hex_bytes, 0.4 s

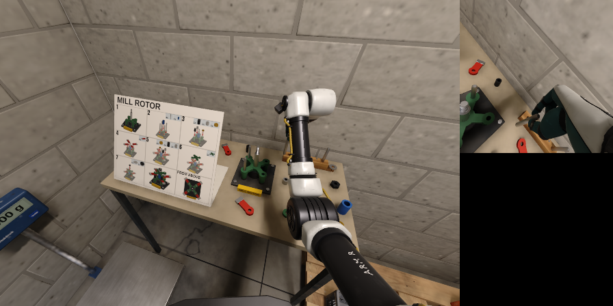R 233 428 576, 0 100 1, -1 -1 100, 1, tips 15 34 124, 16 57 125, 6 44 64, -10 41 58, -22 41 52. Base. Camera 622, 0 67 74, 100 0 0

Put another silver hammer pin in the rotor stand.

B147638617D9817806FFF800800800800800800800800800800800800800800800800800800
